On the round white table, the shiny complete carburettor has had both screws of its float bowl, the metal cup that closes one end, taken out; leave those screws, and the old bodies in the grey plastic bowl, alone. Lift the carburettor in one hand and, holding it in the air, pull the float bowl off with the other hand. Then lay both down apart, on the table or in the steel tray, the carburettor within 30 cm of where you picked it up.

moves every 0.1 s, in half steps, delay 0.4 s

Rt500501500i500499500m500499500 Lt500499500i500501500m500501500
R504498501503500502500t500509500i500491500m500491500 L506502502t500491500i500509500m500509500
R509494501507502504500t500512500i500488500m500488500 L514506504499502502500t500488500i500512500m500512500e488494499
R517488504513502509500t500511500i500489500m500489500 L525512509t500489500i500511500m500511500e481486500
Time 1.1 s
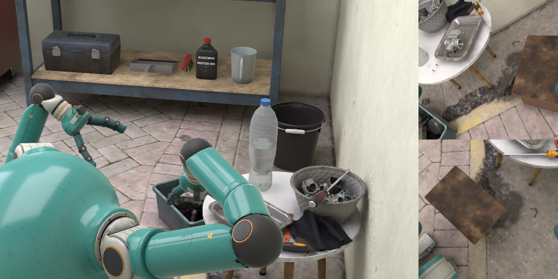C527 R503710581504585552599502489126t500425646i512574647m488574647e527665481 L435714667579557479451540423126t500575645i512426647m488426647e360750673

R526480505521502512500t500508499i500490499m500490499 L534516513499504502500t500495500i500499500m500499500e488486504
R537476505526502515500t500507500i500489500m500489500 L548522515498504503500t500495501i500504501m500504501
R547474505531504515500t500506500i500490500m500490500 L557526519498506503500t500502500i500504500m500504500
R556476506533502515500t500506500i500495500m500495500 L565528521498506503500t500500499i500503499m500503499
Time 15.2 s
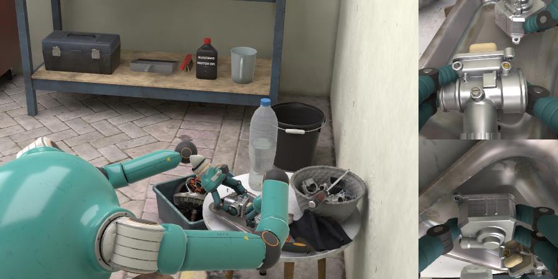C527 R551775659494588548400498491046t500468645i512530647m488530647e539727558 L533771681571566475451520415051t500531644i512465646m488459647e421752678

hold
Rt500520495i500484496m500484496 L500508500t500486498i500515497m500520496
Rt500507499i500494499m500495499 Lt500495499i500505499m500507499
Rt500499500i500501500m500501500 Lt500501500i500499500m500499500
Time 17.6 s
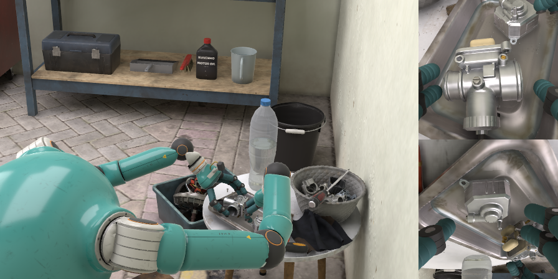C527 R552766656494587548400498491065t500459645i512542647m488540647e542723555 L529768683571566475451520415090t500553645i512446647m488446647e417751680

R501470469 L467460502498502499500
R502482479 L477474502
R501492491 L490488501
L497496501
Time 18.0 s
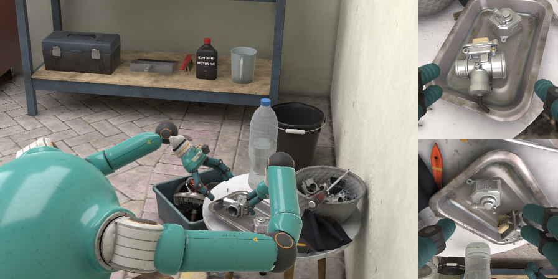C527 R552752645494587548400498491064t500459645i512541647m488540647e547718545 L517755684571566475451520415090t500554645i512446647m488447647e408747685

R500500500
hold
hold
hold
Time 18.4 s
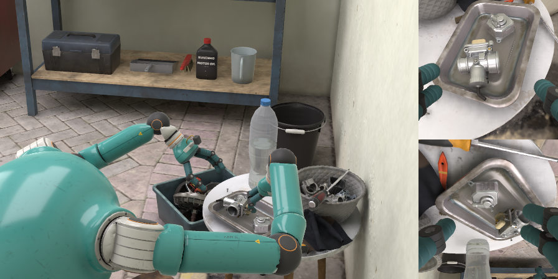C527 R552748640494587548400498491064t500459645i512541647m488540647e548716541 L512748685571566475451520415090t500554645i512446647m488446647e404745687

hold
hold
hold
hold
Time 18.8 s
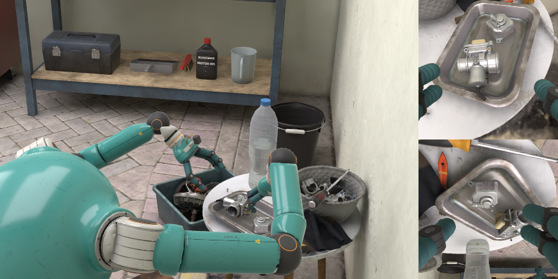C527 R552748640494587548400498491064t500459645i512541647m488540647e548716541 L512748685571566474451520415090t500554645i512446647m488446647e404745687

hold
hold
hold
hold
